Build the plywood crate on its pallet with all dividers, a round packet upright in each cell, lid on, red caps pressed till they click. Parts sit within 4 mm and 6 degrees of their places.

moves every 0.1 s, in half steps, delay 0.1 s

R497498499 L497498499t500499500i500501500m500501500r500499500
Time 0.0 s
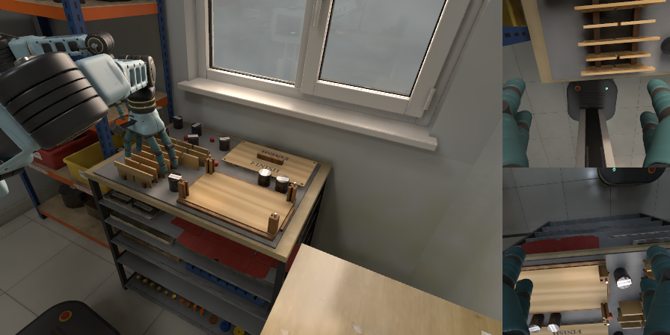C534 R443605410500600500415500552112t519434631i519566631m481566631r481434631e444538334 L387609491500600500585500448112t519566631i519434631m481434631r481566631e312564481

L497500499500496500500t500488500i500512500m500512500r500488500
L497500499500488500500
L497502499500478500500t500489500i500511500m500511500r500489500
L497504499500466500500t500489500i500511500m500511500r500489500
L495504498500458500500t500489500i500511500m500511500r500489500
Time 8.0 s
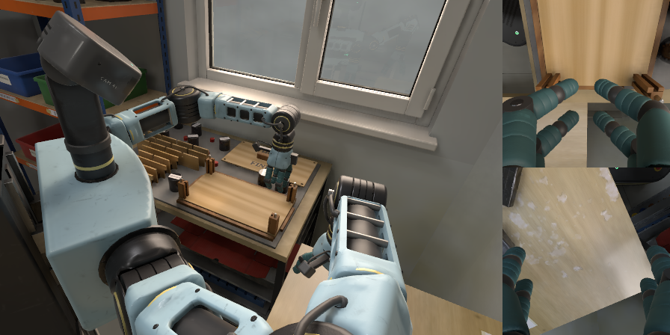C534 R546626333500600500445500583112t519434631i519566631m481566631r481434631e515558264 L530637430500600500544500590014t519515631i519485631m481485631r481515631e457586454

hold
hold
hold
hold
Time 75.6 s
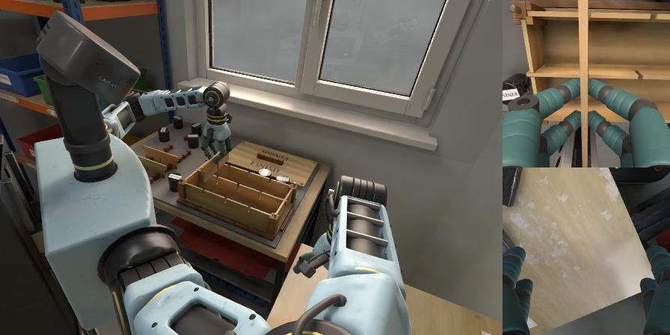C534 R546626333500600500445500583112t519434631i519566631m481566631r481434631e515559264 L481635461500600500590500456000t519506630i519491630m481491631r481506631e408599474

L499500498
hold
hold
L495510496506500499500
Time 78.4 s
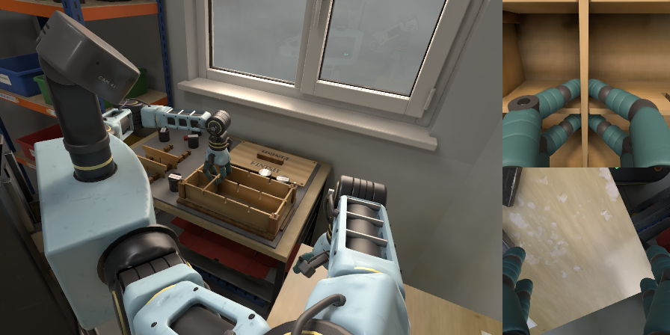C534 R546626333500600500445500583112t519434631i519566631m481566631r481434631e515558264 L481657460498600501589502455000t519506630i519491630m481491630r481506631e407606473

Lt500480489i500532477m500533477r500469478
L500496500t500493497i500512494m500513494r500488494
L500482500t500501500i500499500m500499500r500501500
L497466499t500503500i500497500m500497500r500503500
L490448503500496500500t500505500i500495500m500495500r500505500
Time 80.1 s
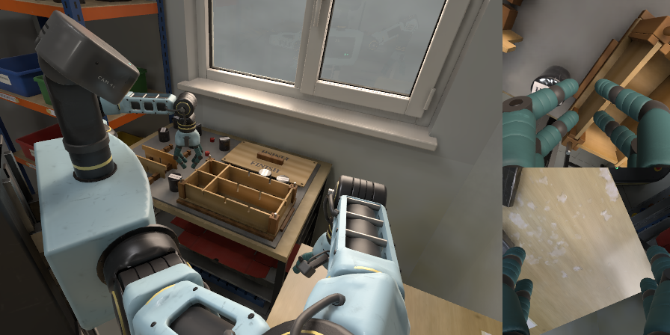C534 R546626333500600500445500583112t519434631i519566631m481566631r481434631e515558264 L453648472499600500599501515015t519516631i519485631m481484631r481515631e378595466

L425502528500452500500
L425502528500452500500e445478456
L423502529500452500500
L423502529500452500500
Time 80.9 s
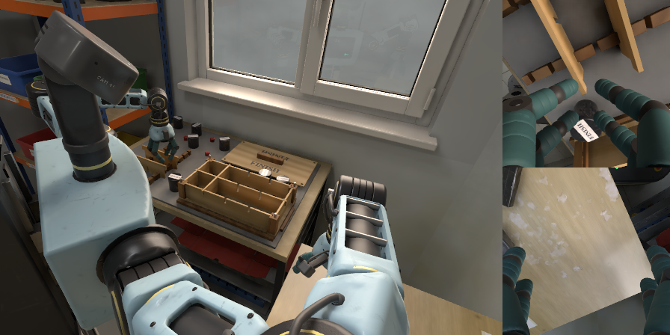C534 R546626333500600500445500583112t519434631i519566631m481566631r481434631e515558264 L427649482500600499576501565015t519516631i519485631m481484631r481515631e360586451

L425502528502454499500
L425502530502454499500
L429502528501456502500e478494466
L445510520501466502500
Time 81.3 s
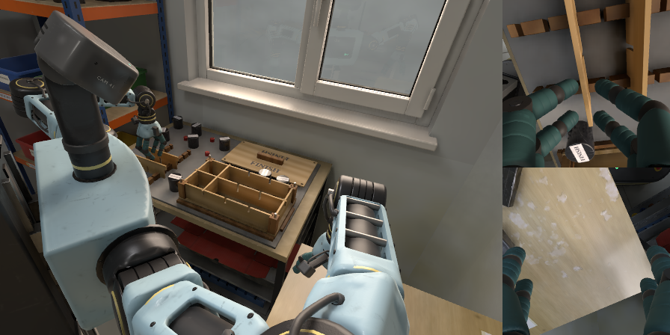C534 R546626333500600500445500583112t519434631i519566631m481566631r481434631e515558264 L414650488501600500553500585015t519516631i519485631m481484631r481515631e354582442

L464516512501478502500
hold
L492506502
hold
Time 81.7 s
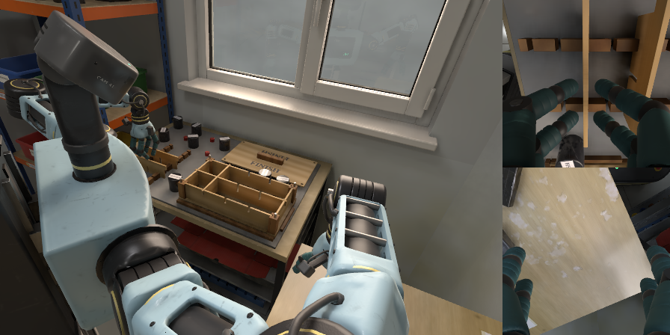C534 R546626333500600500445500583112t519434631i519566631m481566631r481434631e515558264 L409652490500600500545500589015t519516631i519485631m481484631r481515631e353582441

hold
hold
L499510498
L498520496
L498532496
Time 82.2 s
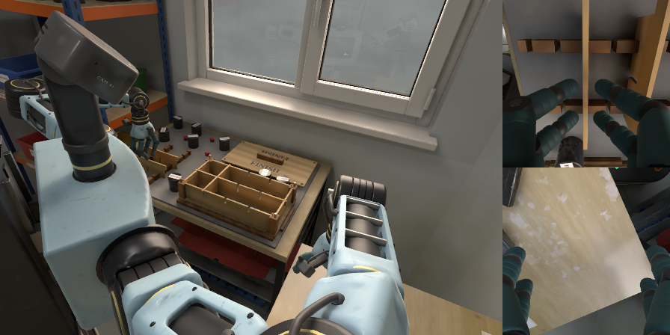C534 R546626333500600500445500583112t519434631i519566631m481566631r481434631e515558264 L409653490500600500545500589015t519516631i519485631m481484631r481515631e353582441

L498536496
L499536498
L499532498
L499520498
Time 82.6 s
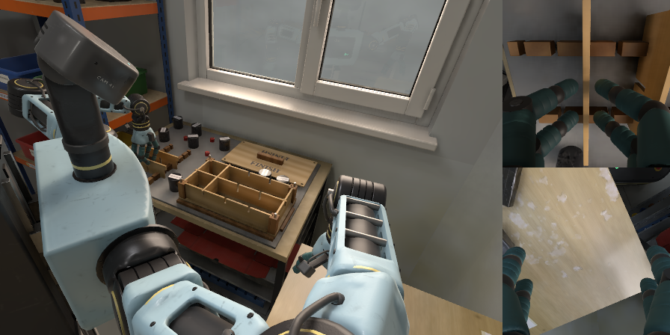C534 R546626333500600500445500583112t519434631i519566631m481566631r481434631e515558264 L409660490500600500545500589015t519516631i519485631m481484631r481515631e354583442

L499510498
hold
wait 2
L499500498t500496500i500504500m500505500r500495500
hold
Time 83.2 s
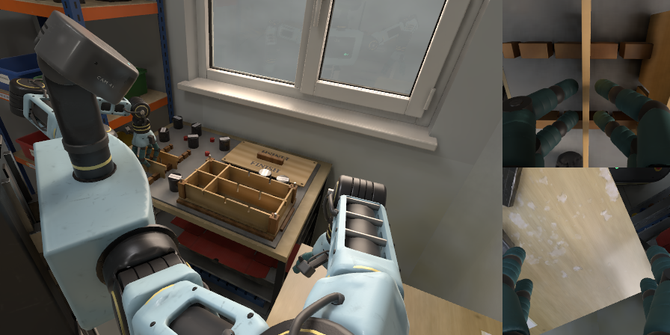C534 R546626333500600500445500583112t519434631i519566631m481566631r481434631e515558264 L409661490500600500545500589015t519516631i519485631m481484631r481515631e354583442

Lt500496500r500495500
L499498498t500496500i500504500m500505500r500495500
L499496498t500496500m500505500r500495500
L499492498t500496500i500504500m500505500r500495500
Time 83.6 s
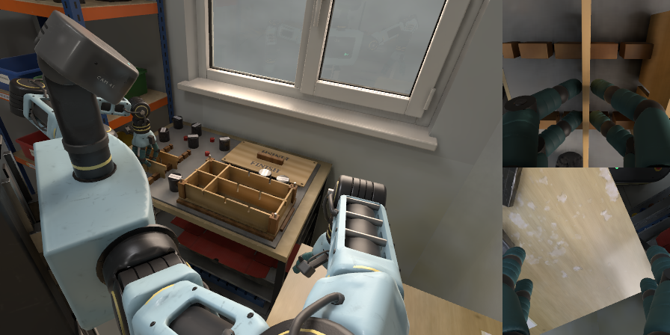C534 R546626333500600500445500583112t519434631i519566631m481566631r481434631e515558264 L409661490500600500545500589006t519511631i519489631m481489631r481510631e354583442

L499480498t500499500i500501500m500502499r500498499
L499462498t500489494i500517491m500518490r500481489
L503430496t500479487i500532479m500533477r500467477
L508404494500504500500t500473481i500540468m500541466r500459466e490500485
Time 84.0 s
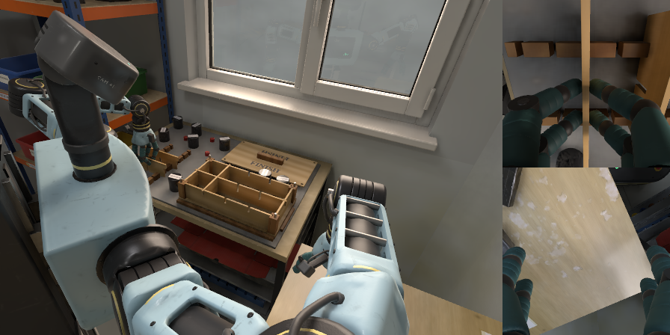C534 R546626333500600500445500583112t519434631i519566631m481566631r481434631e515558264 L409659490500600500545500589002t519509631i519490631m481491631r481509631e354582442

L530388484499514498500t500475483m500540467
L553390477499526498500i500538469r500461467
L575412467500538500500
L590438460500546500500
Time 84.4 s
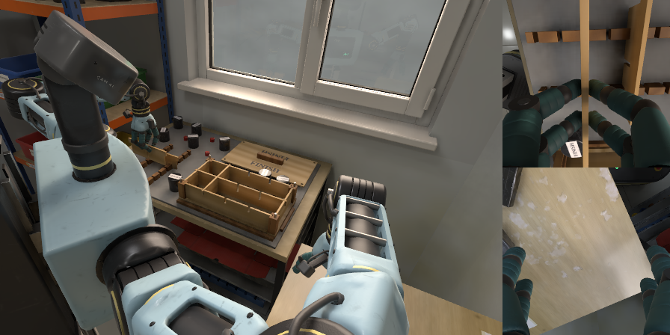C534 R546626333500600500445500583112t519434631i519566631m481566631r481434631e515558264 L413642488500600500550499586000t519507629i519492630m481492631r481507631e353582441

L597466456498548501500
L598484455498550501500
L597494456500548500500
L597498456499550498500
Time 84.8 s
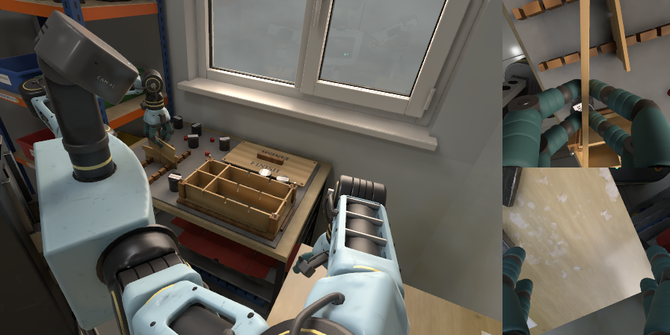C534 R546626333500600500445500583112t519434631i519566631m481566631r481434631e515558264 L431634481499600500574500567000t519507629i519492630m481492631r481507630e362586453

L598498455499548498500
L598498455499548498500
L598500455499548498500
L597500456499550498500
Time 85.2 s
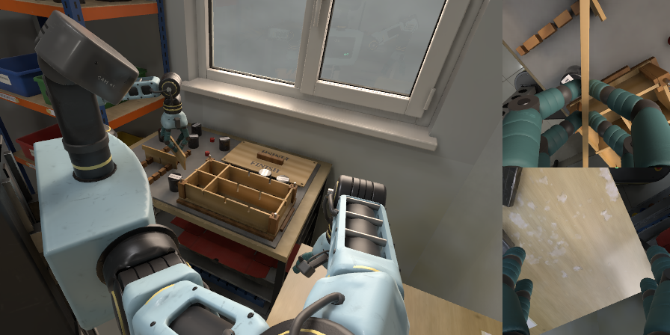C534 R546626333500600500445500583112t519434631i519566631m481566631r481434631e515558264 L445634475499600500588501547000t519507629i519492630m481492631r481507630e371590461

L597500456500550500500
L597498456502548499500
L598498455501548497500e606530534
L597498456501548497500
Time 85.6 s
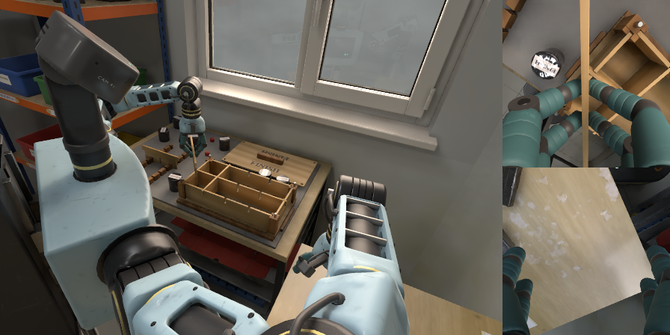C534 R546626333500600500445500583112t519434631i519566631m481566631r481434631e515558264 L461634468499600500598501521000t519507629i519492630m481492631r481507630e388597470

L597498456499550498500
L597498456500548500500
L597498456499548498500e610508503
L597500456501548497500e603488498
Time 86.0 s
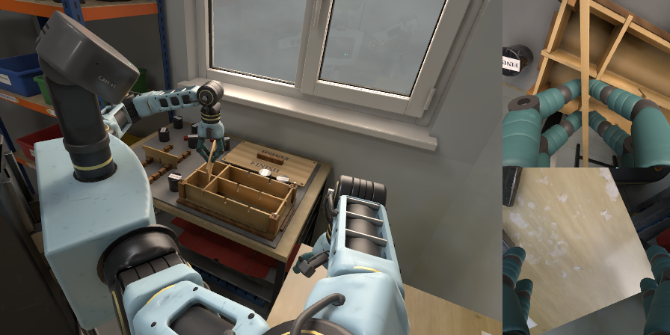C534 R546626333500600500445500583112t519434631i519566631m481566631r481434631e515558264 L478634460499600500600501492000t519507629i519492630m481492631r481507630e406601473

L595498457501548497500e594478494
L588500461501546497500e593480487
L567504469501536497500t500476485
L545510478501524497500
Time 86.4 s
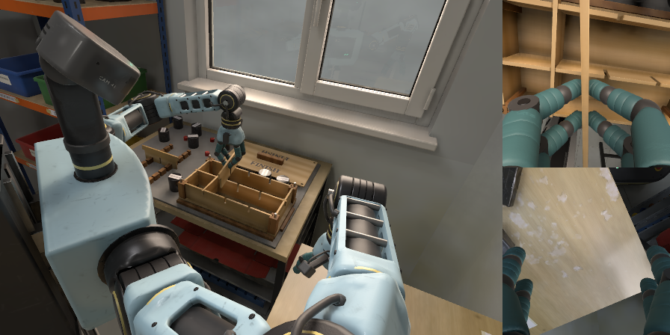C534 R546626333500600500445500583112t519434631i519566631m481566631r481434631e515559264 L496634452499600500593501462000t519507629i519492630m481492631r481507630e426599472

L522510491
L507506496
hold
L497500499500500500500
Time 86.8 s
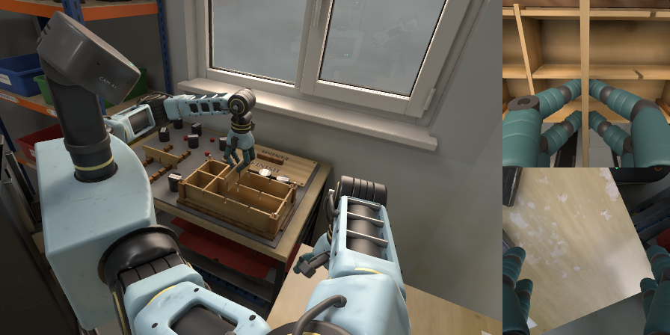C534 R546626333500600500445500583112t519434631i519566631m481566631r481434631e515559264 L500636451500600500590500456000t519507629i519492630m481492631r481507630e429599471

hold
hold
L496510497506500499500
L495522496512500498500
L494532497512500498500
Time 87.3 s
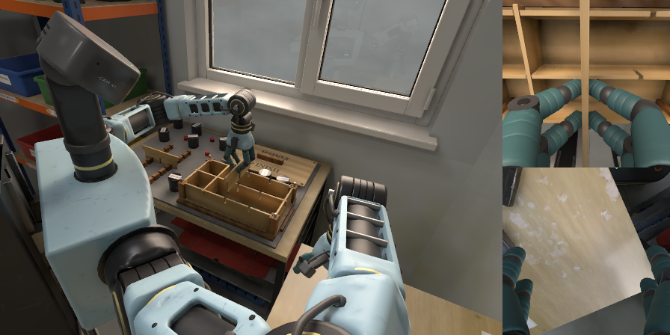C534 R546626333500600500445500583112t519434631i519566631m481566631r481434631e515559264 L500636450500600501590500456000t519507629i519492630m481492631r481507630e429599471

L495538496510502497500
L496538497
L497534499504500498500
L497528499
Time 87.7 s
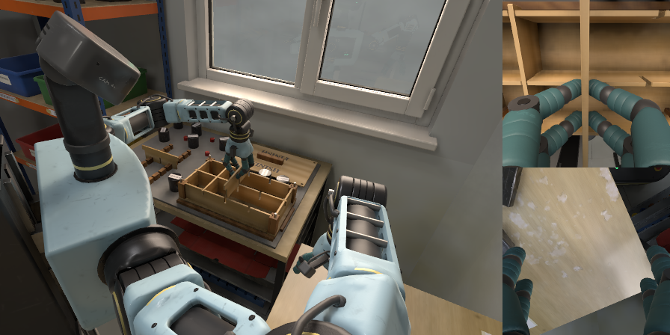C534 R546626333500600500445500583112t519434631i519566631m481566631r481434631e515559264 L500643450501600507589502455000t519507629i519492630m481492631r481507630e428602471

L497522499
L495516496
L495512494
L495510496t500477485i500538468m500540466
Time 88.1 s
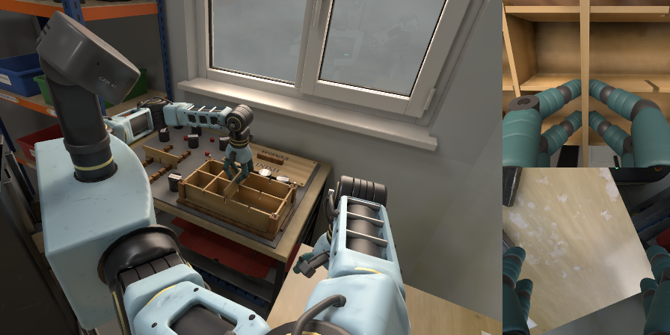C534 R546626333500600500445500583112t519434631i519566631m481566631r481434631e515559264 L500647450502600508590502455000t519507629i519492630m481492631r481507630e427603471

L497510499498500501500
L499510503495500503500
L502510504491500505500
L503514505490500503500
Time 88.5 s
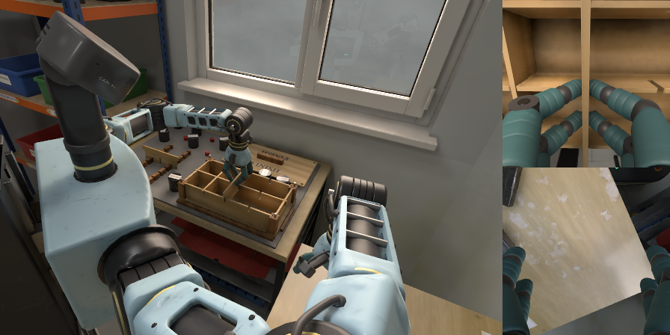C534 R546626333500600500445500583112t519434631i519566631m481566631r481434631e515559264 L499649450501600506589502455000t519507629i519492630m481492630r481507630e428604471

L501518506490500503500
L500524504
L498526501
L498530501
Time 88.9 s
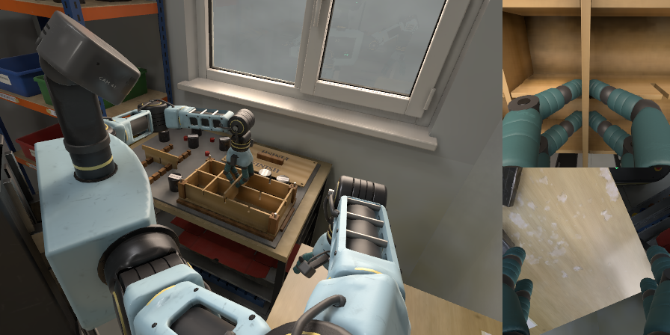C534 R546626333500600500445500583112t519434631i519566631m481566631r481434631e515559264 L500651451499600501589502455000t519507629i519492630m481492630r481507630e428605471

L497530499
L497526499
L497520499
hold
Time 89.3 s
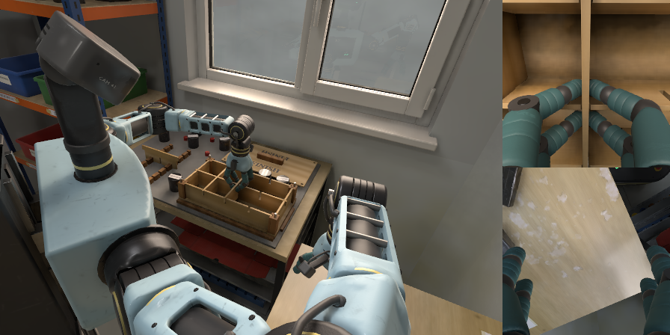C534 R546626333500600500445500583112t519434631i519566631m481566631r481434631e515559264 L500656451499600501589502455000t519507629i519492630m481492630r481507630e427607471

hold
hold
Lt500482490i500531479m500533477r500468478
L497496499t500494497i500512494m500512494r500488494
L497484499t500501500i500499500m500499500r500501500
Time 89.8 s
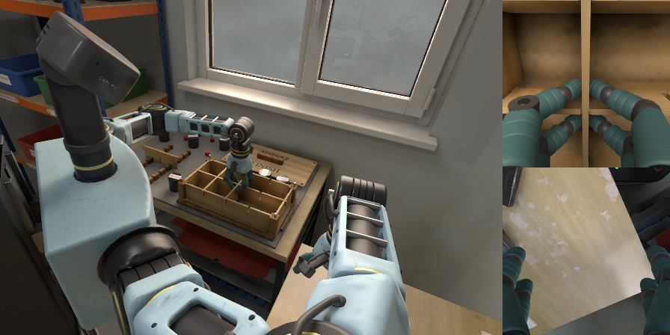C534 R546626333500600500445500583112t519434631i519566631m481566631r481434631e515559264 L500658451499600501589502455000t519507629i519492630m481492630r481507631e427607471

L498466501t500503500i500497500m500497500r500503500
L489448506500496500500t500503500i500496500m500496500r500504500
L478438514500488500500
L454452529500476500500t500502500i500499500
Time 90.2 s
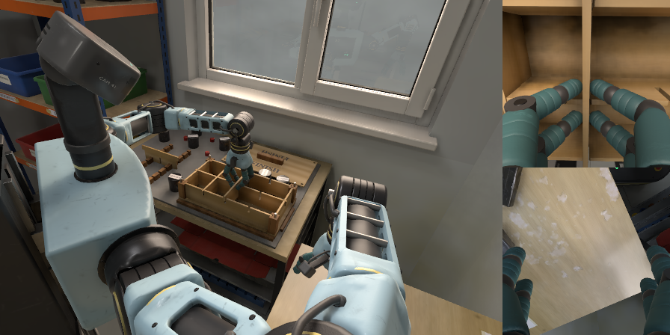C534 R546626332500600500445500583112t519434631i519566631m481566631r481434631e515559264 L499651451499600501590502457009t519512630i519488630m481488631r481512631e426605471

L432472543500466500500r500500499
L417490553500458500500t500499499m500499500r500501499
L413498557500454500500t500501500i500499500m500498500r500502500
L411500558498452501500t500502501i500498501
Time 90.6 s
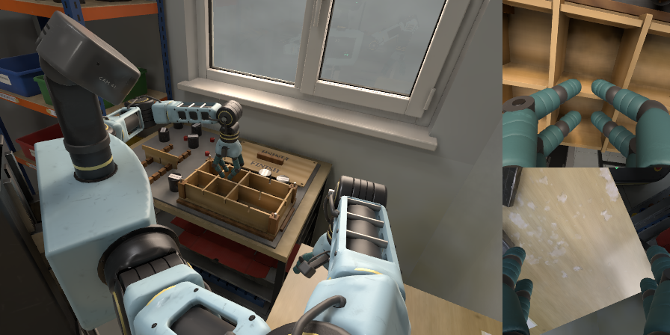C534 R546626333500600500445500583112t519434631i519566631m481566631r481434631e515559264 L489647458499600501597501475009t519512630i519488630m481487631r481513630e417603473

L411500558498452501500
L413500557500452500500t500502501i500498501
L412500556501452502500
L410500556501452502500
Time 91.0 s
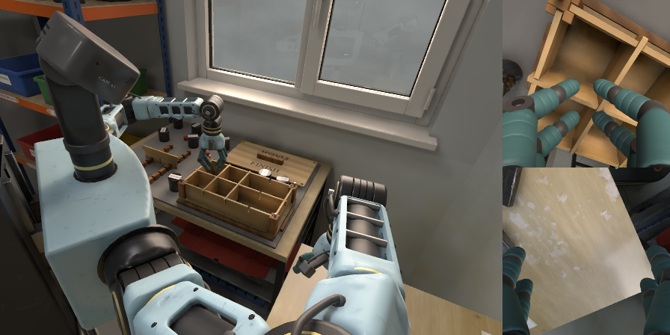C534 R546626333500600500445500583112t519434631i519566631m481566631r481434631e515559264 L474647468499600500600501502013t519514631i519486631m481485631r481514631e401601473

L411500558500452500500
L413500557500452500500
L413500557500452500500
L413500557501454502500
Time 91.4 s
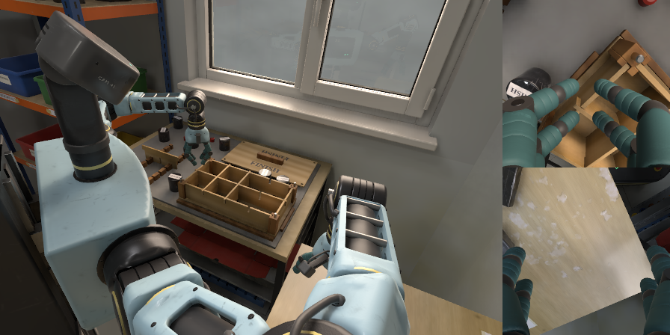C534 R546626333500600500445500583112t519434631i519566631m481566631r481434631e515559264 L458648479500600500594500533013t519515631i519485631m481485631r481515631e383596468

L410500556501454502500
L410500556500454500500
L410500556500452500500
L412500556500452500500
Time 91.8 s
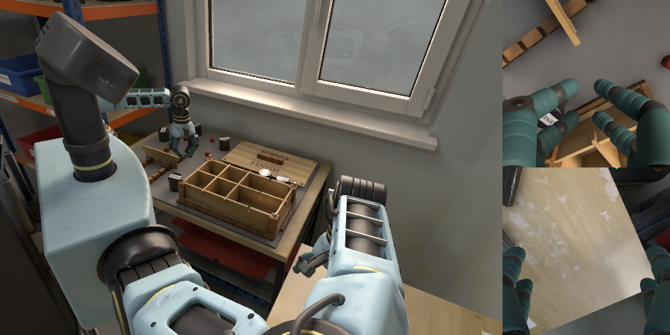C534 R546626333500600500445500583112t519434631i519566631m481566631r481434631e515559264 L445648488500600499584500554013t519515631i519485631m481485631r481515631e374593463

L413500557503452501500e459490470
L413500557503452501500e464490469
L414500556503452501500e467494472
L415500554500454500500e474492476
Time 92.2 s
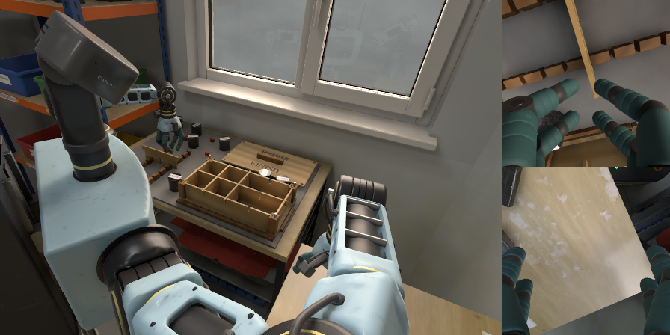C534 R546626333500600500445500583112t519434631i519566631m481566631r481434631e515558264 L431648498500600500566500576013t519515631i519485631m481485631r481515631e367590458

L422502550500458500500
L440516536500468500500
L460528523501480502500
L481526510
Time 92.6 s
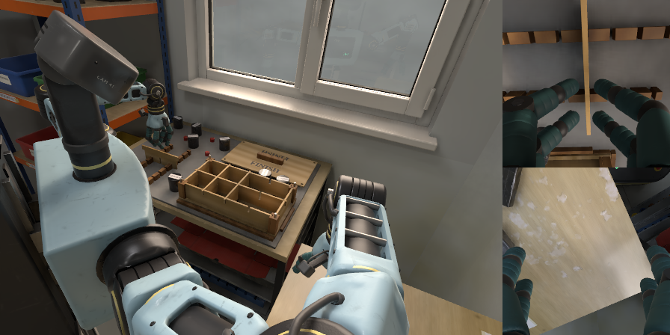C534 R546626333500600500445500583112t519434631i519566631m481566631r481434631e515558264 L419650506501600499547500588013t519515631i519485631m481485631r481515631e363589454

hold
L497504499
hold
hold
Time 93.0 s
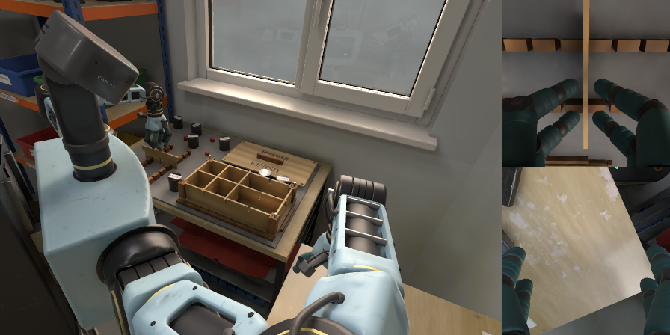C534 R546626333500600500445500583112t519434631i519566631m481566631r481434631e515558264 L417652507500600500545500589013t519515631i519485631m481485631r481515631e363589454

hold
L499508498
L499518498
L499530498
L499536498502498499500
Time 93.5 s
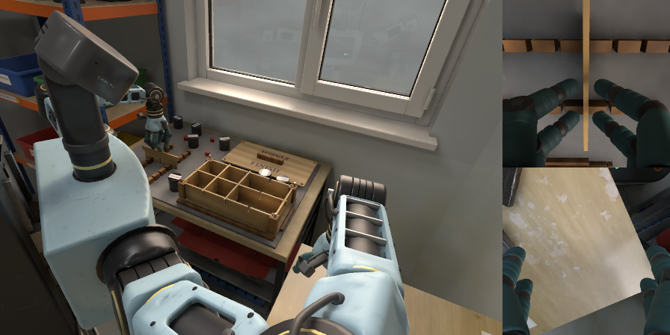C534 R546626333500600500445500583112t519434631i519566631m481566631r481434631e515558264 L417654507500600500545500589013t519515631i519485631m481485631r481515631e363589454

L499536498
L498530496
L498518496500500500500
L499508498
